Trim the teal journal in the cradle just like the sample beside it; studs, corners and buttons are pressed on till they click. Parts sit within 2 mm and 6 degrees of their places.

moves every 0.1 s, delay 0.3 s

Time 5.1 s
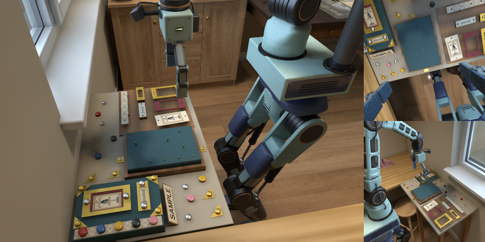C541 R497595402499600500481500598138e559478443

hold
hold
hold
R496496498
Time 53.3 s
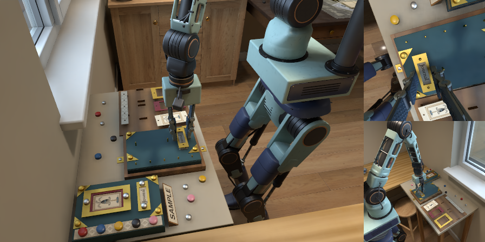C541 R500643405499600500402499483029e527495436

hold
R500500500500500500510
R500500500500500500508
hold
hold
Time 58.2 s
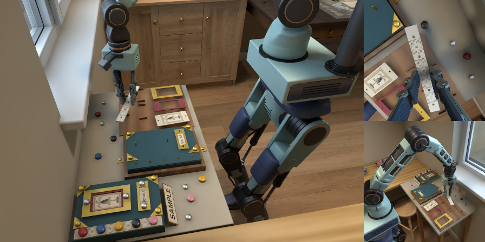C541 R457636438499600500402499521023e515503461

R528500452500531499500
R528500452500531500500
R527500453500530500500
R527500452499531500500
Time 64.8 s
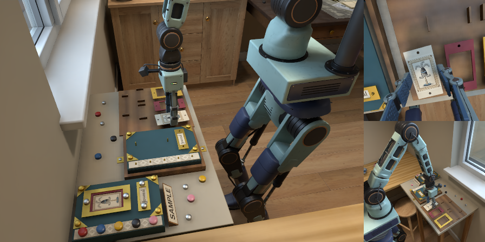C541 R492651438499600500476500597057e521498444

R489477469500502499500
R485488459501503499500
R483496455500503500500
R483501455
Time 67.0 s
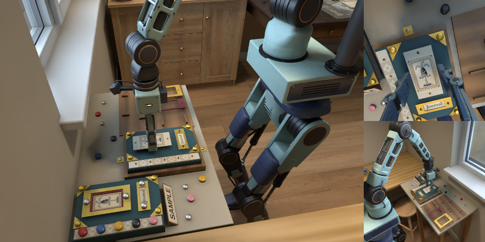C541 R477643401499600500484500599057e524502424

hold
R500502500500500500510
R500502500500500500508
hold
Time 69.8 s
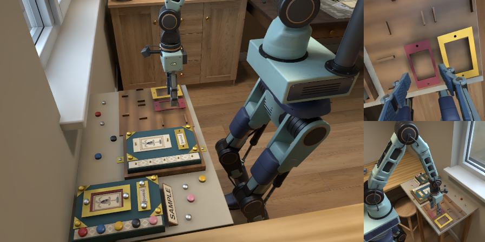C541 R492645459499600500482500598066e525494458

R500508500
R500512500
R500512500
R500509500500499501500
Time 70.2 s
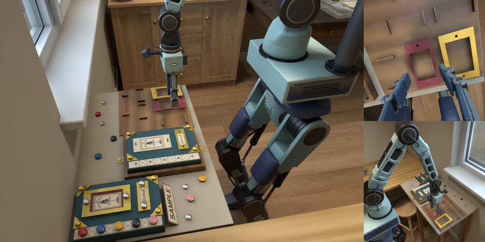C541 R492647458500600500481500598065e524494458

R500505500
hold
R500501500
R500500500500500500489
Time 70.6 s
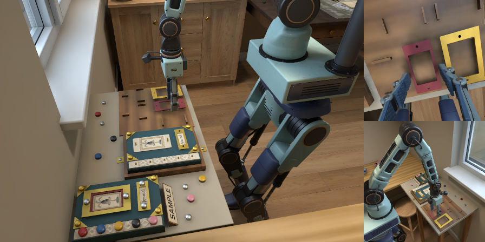C541 R492651458499600500480500598066e521498458

hold
hold
hold
R500499500
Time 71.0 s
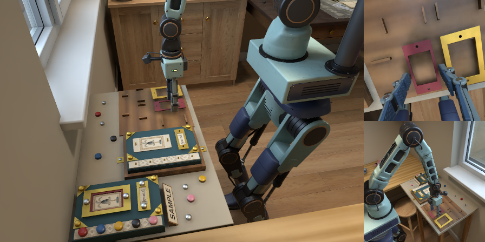C541 R492651458499600500480500598062e520498458

R500494500500500500495
R500486500
R499473497
R498465492
R496470476
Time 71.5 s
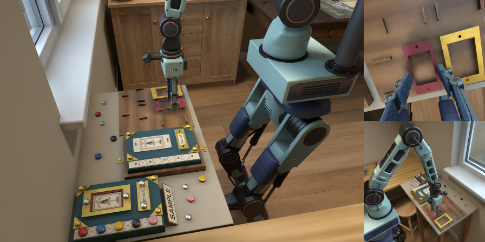C541 R492650458499600500480500598057e521497458

R493481459500501499500
R491493450
R490499448
R491501448
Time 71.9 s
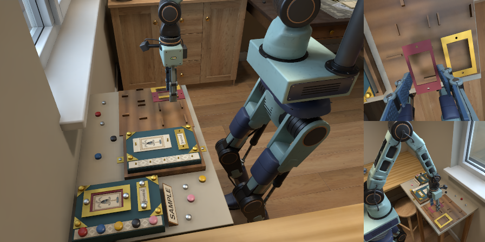C541 R491638454498600500480500598057e531489455

R490500448499501500500
R490500447
R491501449
R491503452499501501500
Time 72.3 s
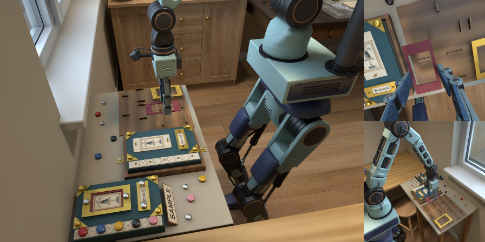C541 R487636434500600501481499598057e531491442

R492505458
R495508473
R498509486
R499506496
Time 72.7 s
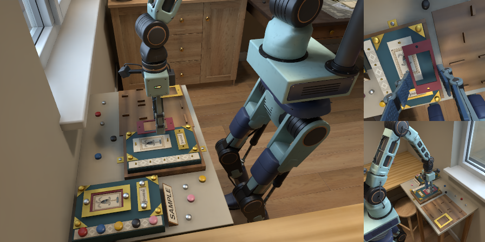C541 R483636412500600500482500598057e529495430

R500502499500500500500
hold
hold
hold
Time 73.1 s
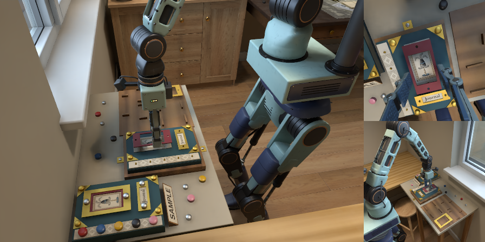C541 R481639401499600500483500599057e527498425

hold
R499502501
R498505501500499500500
R498507500
R499508500
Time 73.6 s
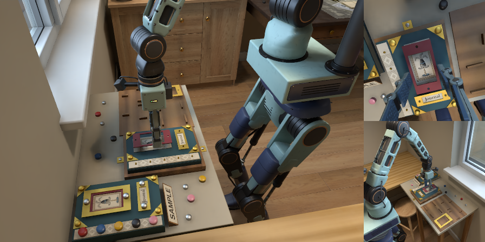C541 R481639401499600500483500599057e527498425

R500508500
R500507500
hold
hold
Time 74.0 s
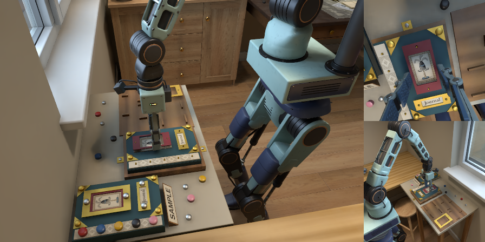C541 R480643401499600500482500598057e525500425

R500501500500500500510
R500501500500500500508
hold
hold
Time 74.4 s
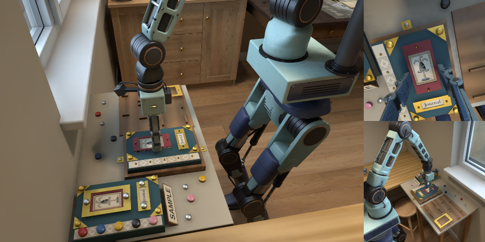C541 R480644401499600500482500598057e524501424

R501499500
R501494501
R500488503
R500482514
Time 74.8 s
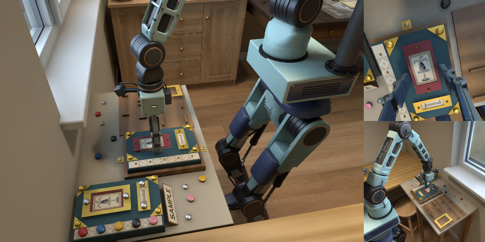C541 R480644401499600500482500598065e524501424

R501480526500500500522
R502486539
R503495546
R502500549
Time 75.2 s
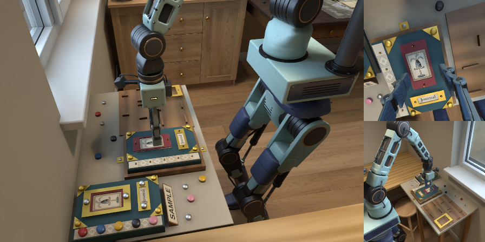C541 R481638405499600500482500598065e527498427

R502500550500499500500
R502500550
R503500550
R503500551
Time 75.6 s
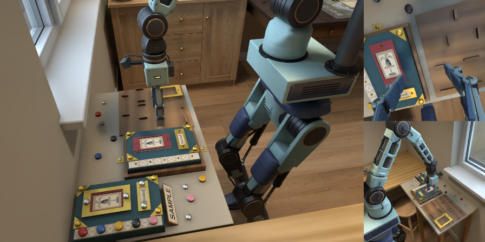C541 R482636426499600499482500598088e529493438

R503500551501499500500
R503500551
R502500550
R502501550
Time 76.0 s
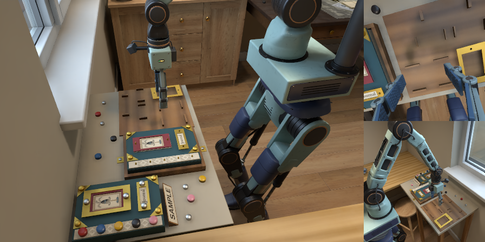C541 R483636445499600499481501598087e529491450

R502504548
R502514538
R501523526
R500523513
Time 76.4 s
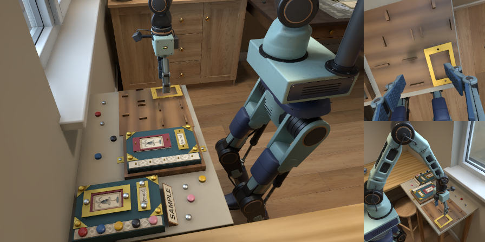C541 R485636470499600500480500598087e530491463

R500515504
R501507500
R500502500
hold
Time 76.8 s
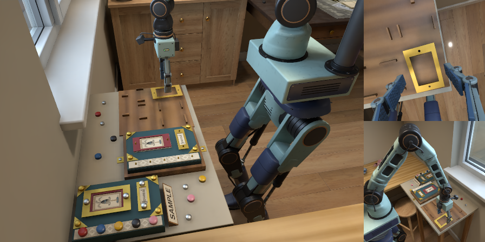C541 R485645480499600500480500598088e525496471

hold
R500503500
R500506500
R500510500
R500512500
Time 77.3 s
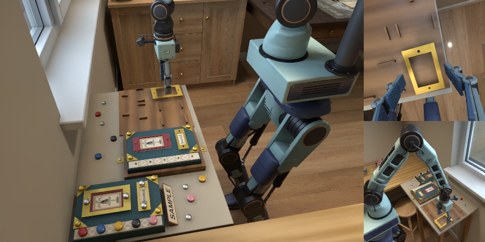C541 R485646480499600500480500598087e524497471

R500511500
R500508500
hold
R500501500500499500500
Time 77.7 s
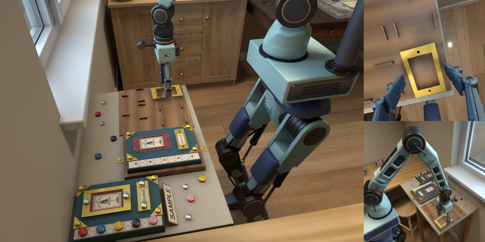C541 R485650480499600500480500598087e521500471

R500500500500499500485
hold
hold
hold
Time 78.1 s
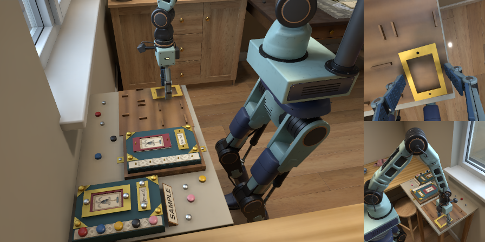C541 R485652480499600500480500598088e520501472

R500499500
R500493500
R500486499500500500495
R500473498
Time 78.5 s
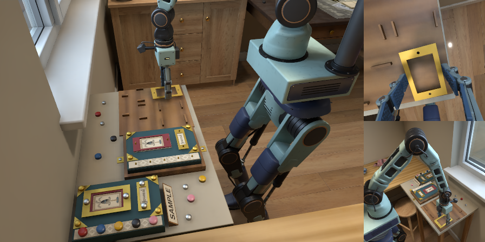C541 R485652480499600500479500598076e520501472

R499464493
R498468478
R497480461500501499500
R496491451
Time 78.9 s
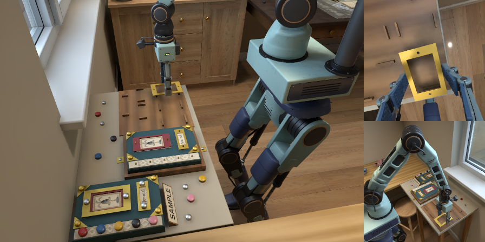C541 R485646479499600500479500598076e524497470

R496497448
R495500448500501500500
R495500448
R496500447
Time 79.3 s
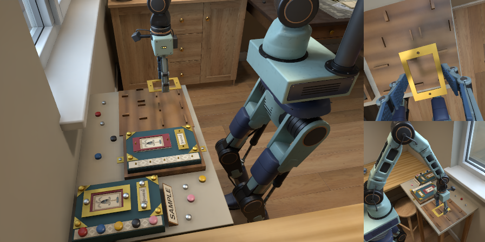C541 R484636465499600501480499598076e530491460

R496500447
R495500448499501500500
R495500449
R495500448
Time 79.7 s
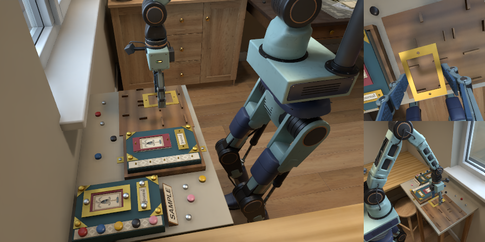C541 R482636442500600501481499598076e529492447

R495500449
R496503453
R497506459499501501500
R498509473
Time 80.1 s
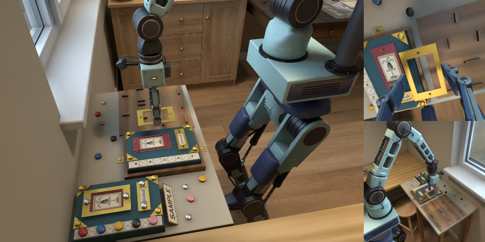C541 R479636419500600500482500598076e528494436

R499510487
R499506496
hold
R500500501
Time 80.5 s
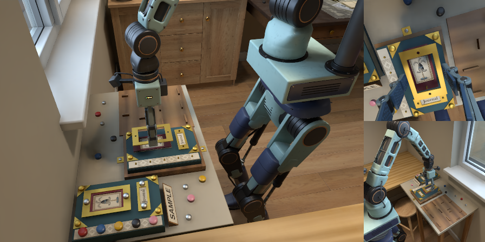C541 R478638402499600500483500599076e526499426

hold
hold
hold
R500501500
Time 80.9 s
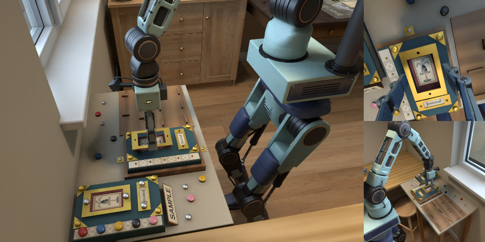C541 R477640401499600500483500599076e525500425

R500503500
R500506500
R500507500
R500506500
R500504500
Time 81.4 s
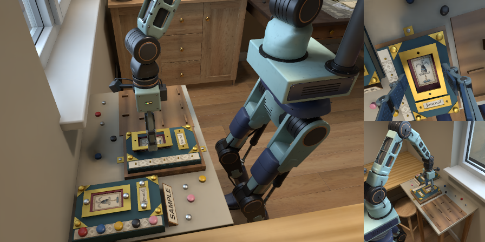C541 R477641401499600500483500599076e525500425

R500502500
hold
hold
R500500500500500500510
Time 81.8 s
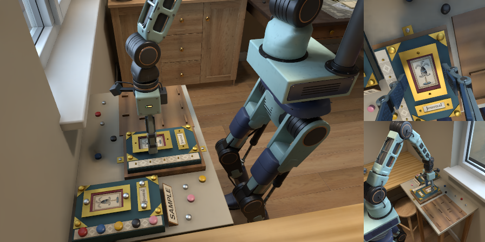C541 R477643401499600500483500599076e523502424

R500500500500500500507
hold
hold
R500499500
R499494500
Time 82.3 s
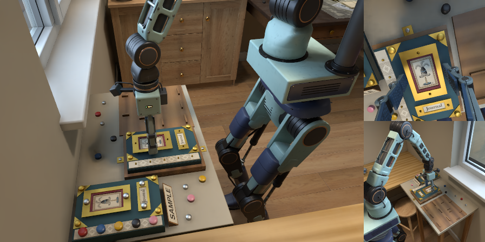C541 R477644401499600500483500599083e523502424

R497488502
R488482509500500503500
R477481517499500507460
R467487524498500510460
